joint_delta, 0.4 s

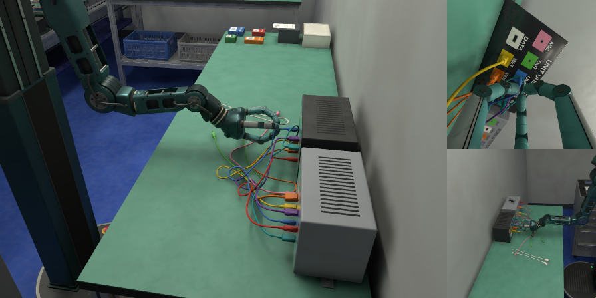R joints -6 6 91 -6 -47 8, 643 33 952, 100 0 0, 0 0 100, 10, tips 0 -13 147, 12 7 145, -11 6 144. Torso joints 730. Base. Camera 660 -893 1488, -15 82 -56, 98 18 -1

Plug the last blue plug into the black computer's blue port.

R505514476505510494512t500497503i506504508m492505509 B500500500
